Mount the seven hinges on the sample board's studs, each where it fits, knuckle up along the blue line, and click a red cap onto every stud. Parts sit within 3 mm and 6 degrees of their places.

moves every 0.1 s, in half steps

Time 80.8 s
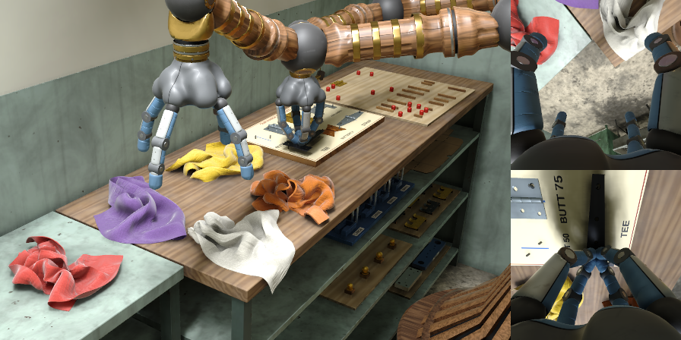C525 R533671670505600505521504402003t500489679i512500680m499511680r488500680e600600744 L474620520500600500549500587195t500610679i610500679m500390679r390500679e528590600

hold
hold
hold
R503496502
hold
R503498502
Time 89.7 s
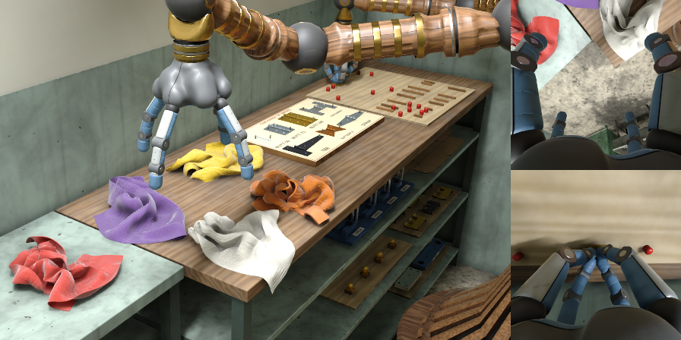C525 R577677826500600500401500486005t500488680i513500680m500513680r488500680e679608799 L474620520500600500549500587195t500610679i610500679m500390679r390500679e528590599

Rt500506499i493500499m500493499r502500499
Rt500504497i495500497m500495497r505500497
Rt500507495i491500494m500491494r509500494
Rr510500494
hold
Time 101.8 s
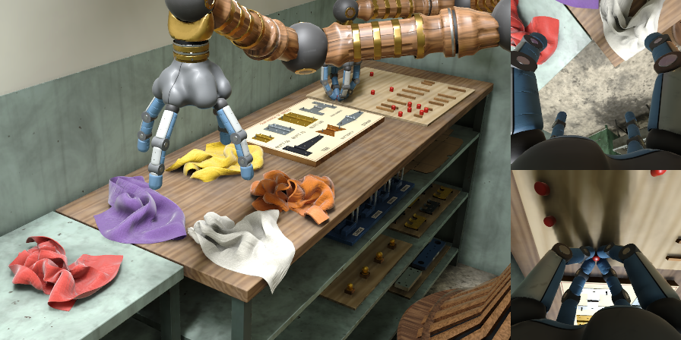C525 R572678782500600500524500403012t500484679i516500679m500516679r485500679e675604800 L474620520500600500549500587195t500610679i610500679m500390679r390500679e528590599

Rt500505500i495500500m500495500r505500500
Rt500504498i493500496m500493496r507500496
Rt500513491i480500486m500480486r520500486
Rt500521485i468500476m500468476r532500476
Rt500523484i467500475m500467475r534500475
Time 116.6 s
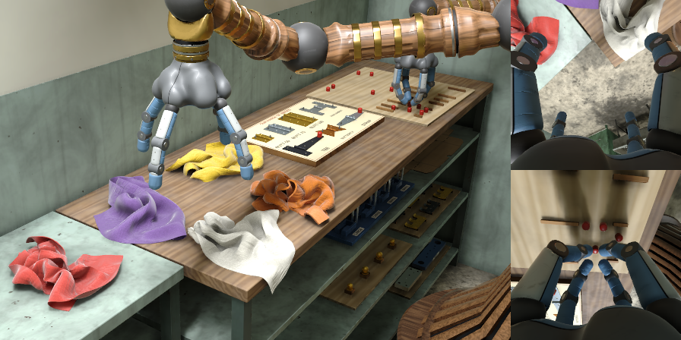C525 R627671757500600500524500403022t500479678i521500679m500520679r479500679e723605798 L474620520500600500549500587195t500610679i610500679m500390679r390500679e528590599

R501502498
R502514501
R502528501
R502532501
R500526500
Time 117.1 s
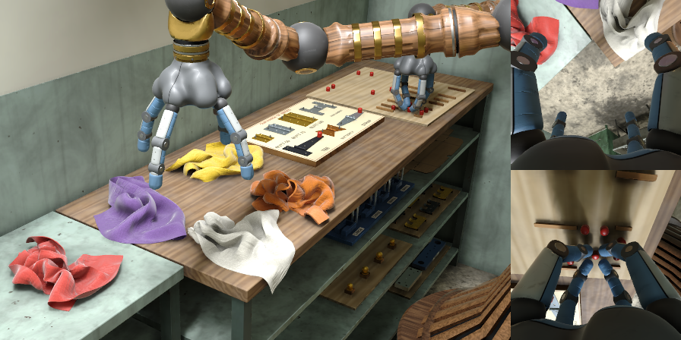C525 R627677757500600500524500403022t500479678i521500679m500520679r479500679e723607797 L474620520500600500549500587195t500610679i610500679m500390679r390500679e528590599

R503512500
R503504500
hold
Rt500502501i497500500m500497500r503500500
Rt500504501i495500500m500495500r505500500
Rt500504500i495500500r505500500
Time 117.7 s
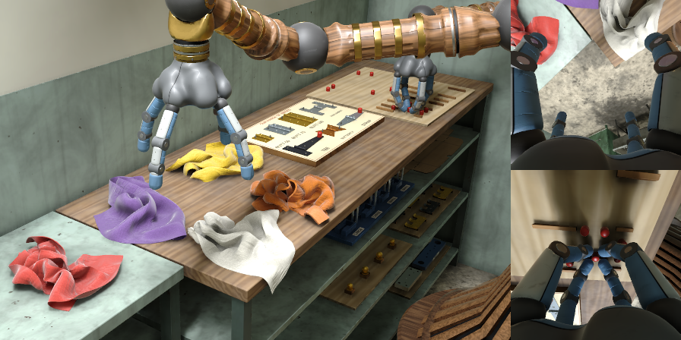C525 R627678757500600500524500403018t500480679i519500679m500518679r481500679e724608797 L474620520500600500549500587195t500610679i610500679m500390679r390500679e528590599

Rt500506500i494500500m500495500r505500500
R501502498499498502500t500506500i494500500m500495500r506500500
Rt500505500i499500500m500495500r501500500
R503502500500500500500t500505496i492500495m500492495r508500495
Rt500514490i478500485m500478485r522501485
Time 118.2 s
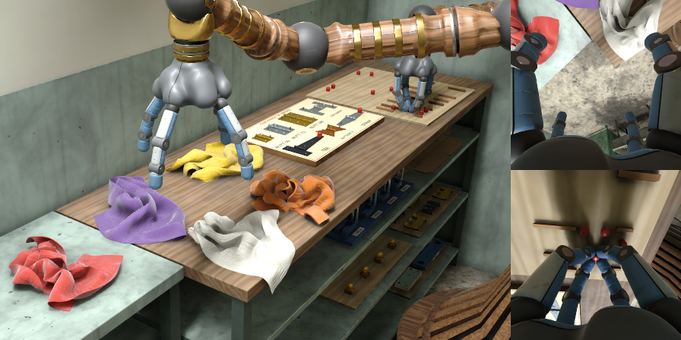C525 R627678757500600500525500403010t500485680i515500680m500515680r485500680e724608797 L474620520500600500549500587195t500610679i610500679m500390679r390500679e528590599

Rt500522484i467500476m500468475r533500476
Rt500524483i466501474m500466474r534500474
R501500498t500523484i466501475m499467475r533500475
Rt500522485r532500476
hold
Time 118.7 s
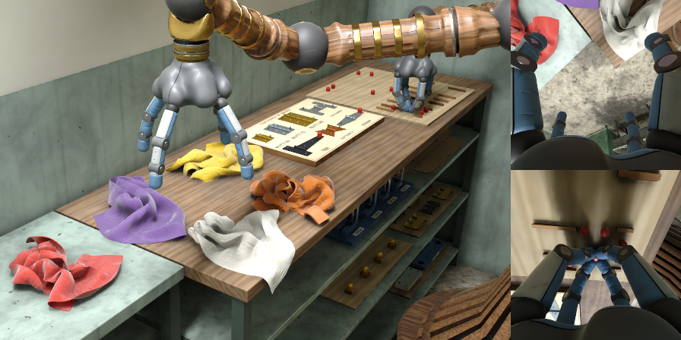C525 R627678757500600500525500403007t500487678i513499678m501513678r487500678e724608797 L474620520500600500549500587195t500610679i610500679m500390679r390500679e528590599

hold
R500474500
R495448496
R474438481
R447442464
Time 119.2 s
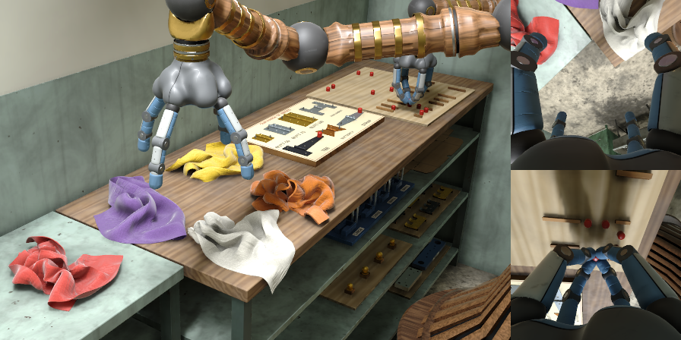C525 R624669756499600500525500403007t500486678i513499678m501513678r487500678e719604799 L474620520500600500549500587195t500610679i610500679m500390679r390500679e528590599

R423464449
R411486442
R409498438i466502475r532498477e366506501
R409500438e371506493
R409500438e373504484
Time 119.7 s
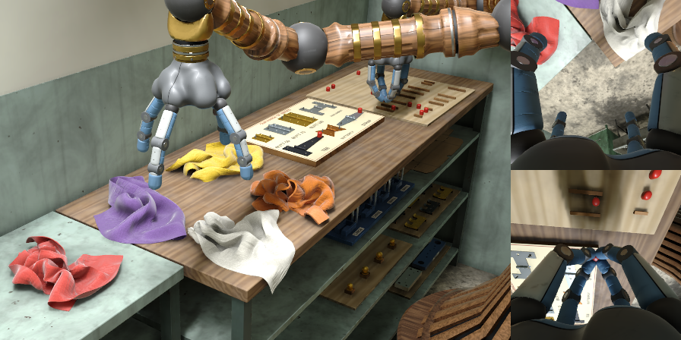C525 R601665741501600500525500403007t500486678i513499678m501513678r487500678e685605801 L474620520500600500549500587195t500610679i610500679m500390679r390500679e528590599

R409498438
R409498441
R409502441
R412510444
R421520449
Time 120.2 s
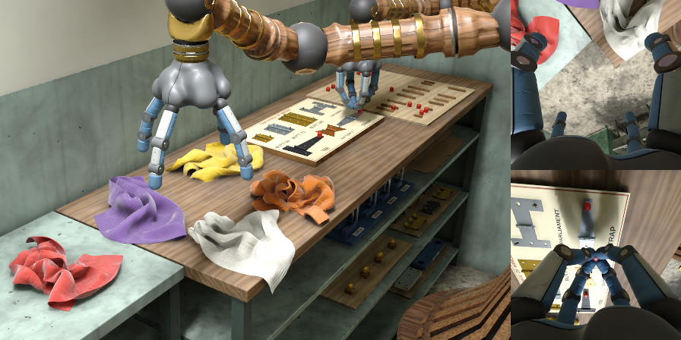C525 R575666724501600500525500403007t500486678i513500678m501513678r487500678e653606792 L474620520500600500549500587195t500610679i610500679m500390679r390500679e528591599

R448532467
R477538484
R495526496
hold
hold
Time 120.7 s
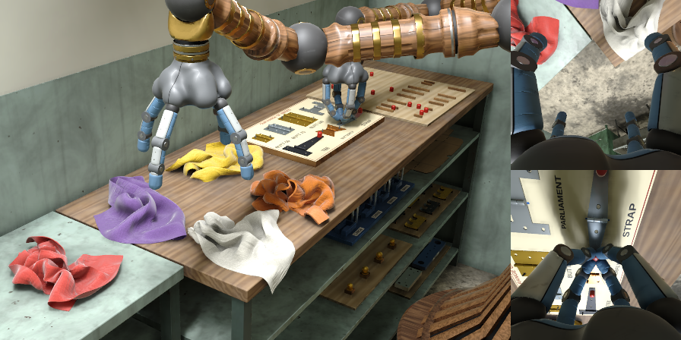C525 R567673719500600500525500403007t500486678i513500678m500513678r487500678e646609787 L474620520500600500549500587195t500610679i610500679m500390679r390500679e528590599

hold
R502504501e497496500
R502510501
R502512501
R502510501t500517489i474501482m499475483r525499483
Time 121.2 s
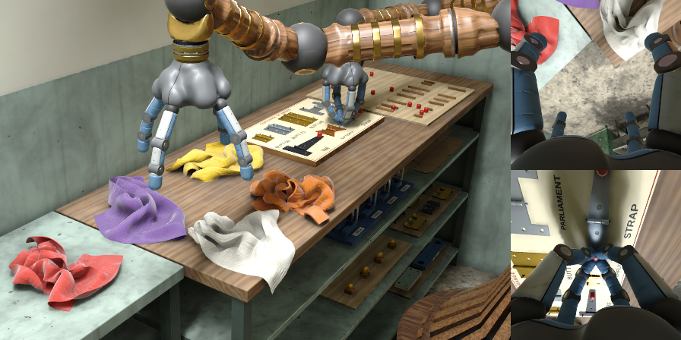C525 R567675719500600500525500403007t500486678i513500678m500513678r487500678e646609787 L474620520500600500549500587195t500610679i610500679m500390679r390500679e528591599

Rt500506497i490501495m500491495r509500495
Rt500499500i501500500m500501500r499500500
Rt500499500i501500500m500501500r499500500
Rt500499499i502500499m500502499r499500499
Rt500498499i502500499m500502499r498500499
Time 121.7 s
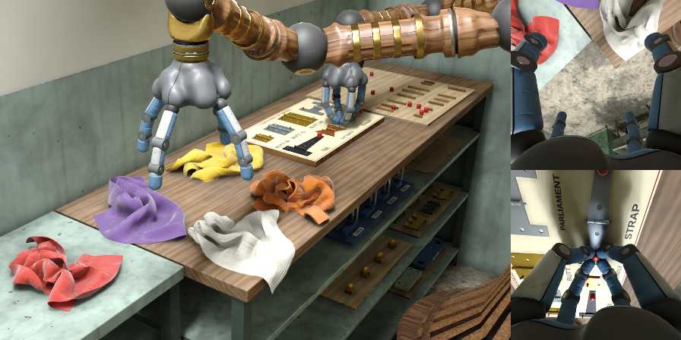C525 R567675719500600500525500403012t500484678i516499678m500515678r484500678e646609787 L474620520500600500549500587195t500610679i610500679m500390679r390500679e528591599

Rt500497499i503500499m500503499r497500499
Rt500497500i503500500m500503500r497500500
Rm500503501
Rt500499501i502501501m500503501r498500501
Rt500499501m500502501r498500501
Ri502501501m500502501
hold
R503496502
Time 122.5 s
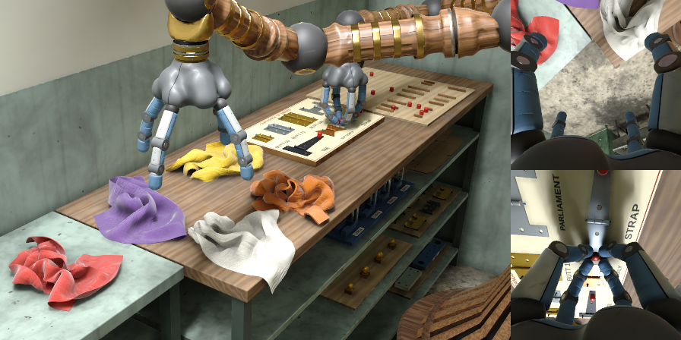C525 R567675719500600500525500403021t500480679i520500679m500520679r480500678e646610787 L474620520500600500549500587195t500610679i610500679m500390679r390500679e528591599

R503480502
R505462506
R514452528
R527454554
R538470577
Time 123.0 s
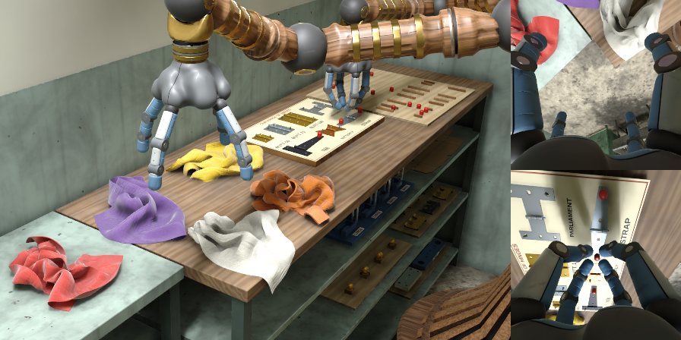C525 R571665727499600500525500403021t500480679i521500679m500520679r480500678e651605791 L474620520500600500549500587195t500610679i610500679m500390679r390500679e528591599

R546490590e576486535
R546498593e582490533
R545500595e580494526
R543500593e580494523
R543498593e575490520
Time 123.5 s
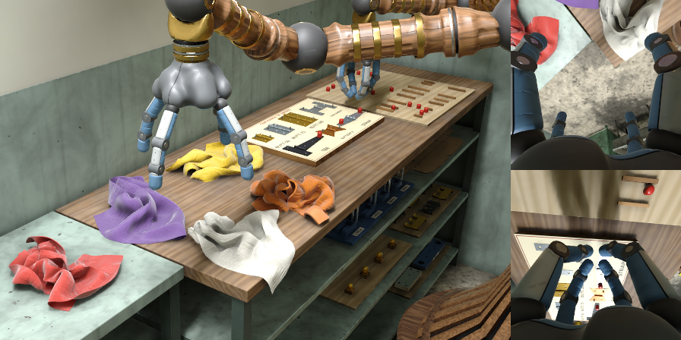C525 R583665753499600500525500403021t500480679i521500679m500520679r480500678e674603799 L474620520500600500549500587195t500610679i610500679m500390679r390500679e528590599

R546498593e573488516
R546500593e571488512
R546500593e570490509
R546498593e562490506
R543498593e559490504
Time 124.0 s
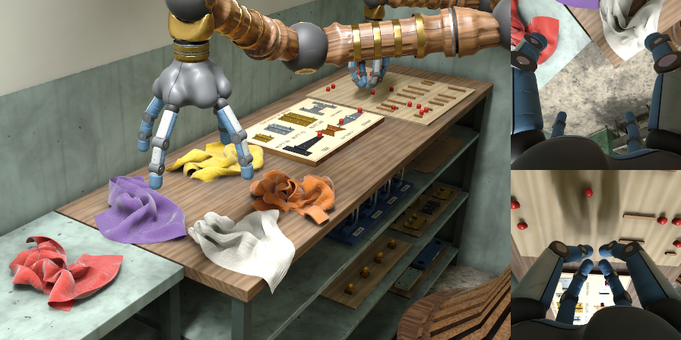C525 R595665779500600500525500403021t500480679i521500679m500520679r480500678e695600803 L474620520500600500549500587195t500610679i610500679m500390679r390500679e528590599

R542500592e553490502
R541508589e550494499
R540516581e541500498
R529526556e525508496
R516532529e508514496
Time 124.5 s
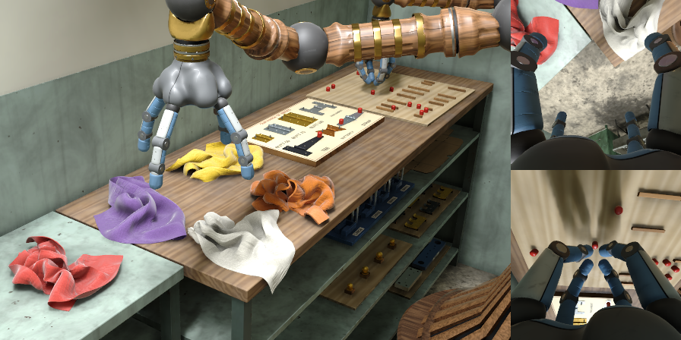C525 R604670799500600499525499403021t500480679i521500679m500520679r480500678e708599802 L474620520500600500549500587195t500610679i610500679m500390679r390500679e528591599

R504520508
R503506500
hold
hold
hold
hold
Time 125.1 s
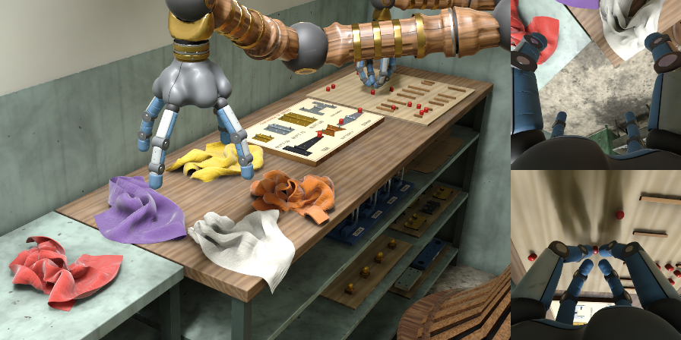C525 R604671799500600500525500403021t500480679i521500679m500520679r480500678e709600802 L474620520500600500549500587195t500610679i610500679m500390679r390500679e528590599

R500514500
R500530500
R500532500
R500524500
R501512498
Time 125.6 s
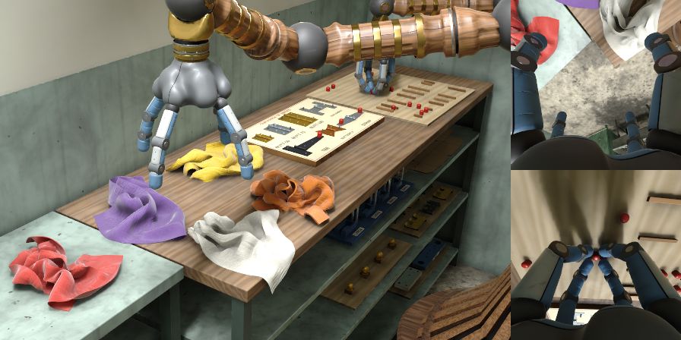C525 R604678800500600500525500403021t500480679i521500679m500520679r480500678e709604801 L474620520500600500549500587195t500610679i610500679m500390679r390500679e528591599

R501504498
hold
Rt500502500i497500500m500498500r502500500
Rt500505500i495500500m500495500r504500500
hold
Rt500505500i495500500m500495500r504500500
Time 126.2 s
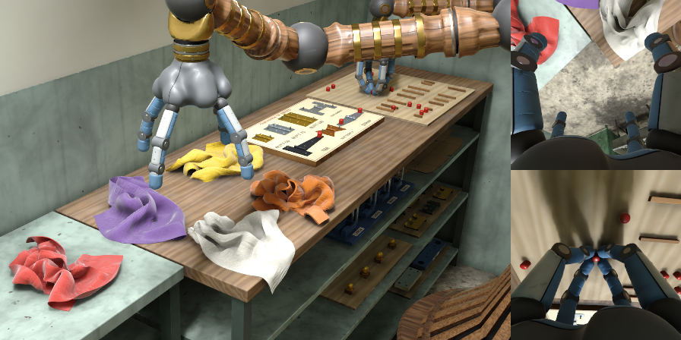C525 R604678799500600500525500403014t500484679i517500679m500517679r483500679e709604801 L474620520500600500549500587195t500610679i610500679m500390679r390500679e528591599

Rt500505500i495500500m500495500r504500500
Rt500499500i495500500m499500500r505500500
Rt500505497i493500496m500493496r506500496
Rt500514491i480500487m500480487r519500487
Rt500523485i469500477m500468477r531500477
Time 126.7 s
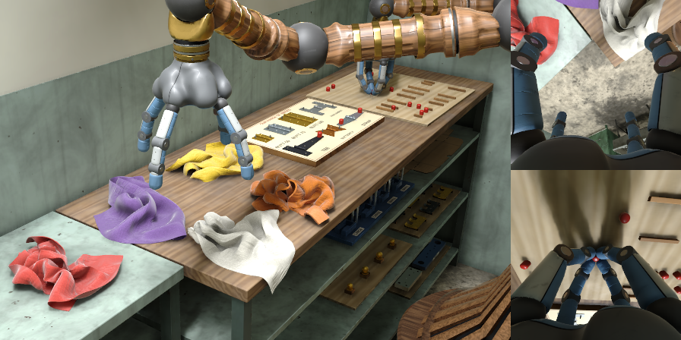C525 R604678799500600500525500403009t500486678i513500679m500515678r485500678e708604801 L474620520500600500549500587195t500610679i610500679m500390679r390500679e528591599

Rt500524484i467500475m500466475r533500475
hold
Rt500522485r532500477
hold
Rm500467476
hold
R503494500
R501474498
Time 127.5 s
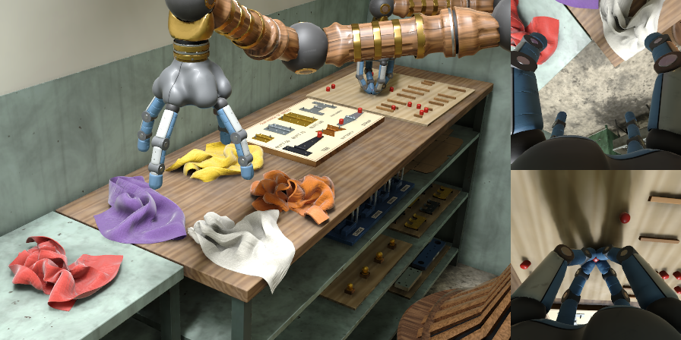C525 R604678799500600500525500403007t500487678i513500678m500514678r486500677e709604801 L474620520500600500549500587195t500610679i610500679m500390679r390500679e528591599

R496450495
R479438475e467470511
R459440451e445470512
R440462434e425486507
R431486422e413502501
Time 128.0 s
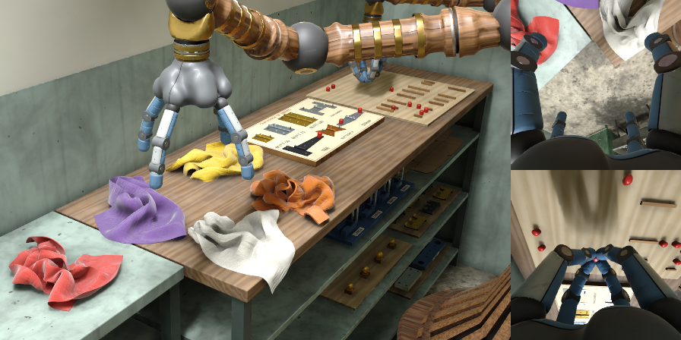C525 R593665788500600500525500403007t500487678i513500678m500514678r486500677e699598803 L474620520500600500549500587195t500610679i610500679m500390679r390500679e528590599

R426498419e406506496
R426500419e404504492
R429500418
R430500419
R432508423
